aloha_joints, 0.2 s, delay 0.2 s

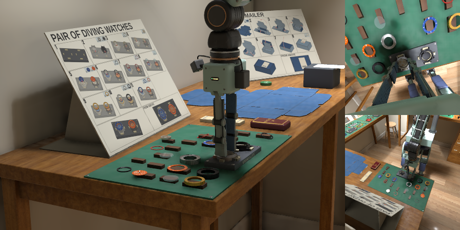R joints -27 36 -22 114 22 34 -2, 466 67 46, -1 0 -100, -14 -99 1, 34. Torso joints 436. Base. Camera 89 1231 399, 39 -89 -23, -92 -39 -2
[-0.466, 0.629, -0.379, 1.994, 0.392, 0.597, -0.041, 0.25, 0.436, 0.000, 0.000, 0.000]

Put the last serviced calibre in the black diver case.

[-0.428, 0.644, -0.386, 1.918, 0.372, 0.659, -0.062, 0.27, 0.436, 0.000, 0.000, 0.000]
